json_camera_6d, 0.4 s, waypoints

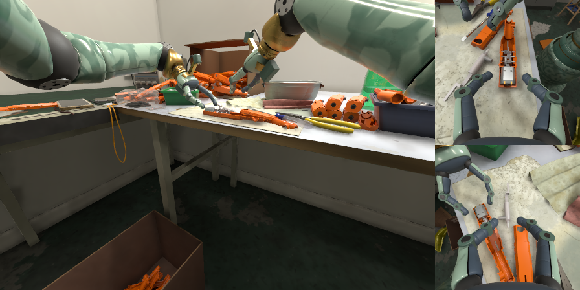R 48 -124 383, -38 41 83, 84 -21 49, 22, tips 0 -17 96, 0 16 97. L -22 -97 401, 66 72 -19, -57 32 -76, 36, tips 0 24 96, 0 -24 97. Head 32 23. Camera 95, 0 -92 -39
{"right": {"position": [0.048, -0.124, 0.383], "rotation": [-0.375, -0.889, 0.262, 0.844, -0.210, 0.493], "gripper": 0.022, "thumb": [0.000, -0.017, 0.096], "index": [0.000, 0.016, 0.097]}, "left": {"position": [-0.022, -0.097, 0.401], "rotation": [0.485, -0.609, -0.628, -0.569, 0.325, -0.755], "gripper": 0.036, "thumb": [0.000, 0.024, 0.096], "index": [0.000, -0.024, 0.097]}, "head": [0.552, 0.401]}

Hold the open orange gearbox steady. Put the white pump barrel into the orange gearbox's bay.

{"right": {"position": [0.042, -0.127, 0.391], "rotation": [-0.386, -0.887, 0.254, 0.838, -0.222, 0.498], "gripper": 0.022, "thumb": [0.000, -0.017, 0.096], "index": [0.000, 0.016, 0.097]}, "left": {"position": [-0.022, -0.083, 0.406], "rotation": [0.482, -0.624, -0.615, -0.556, 0.325, -0.765], "gripper": 0.037, "thumb": [0.000, 0.024, 0.096], "index": [0.000, -0.024, 0.097]}, "head": [0.552, 0.400]}
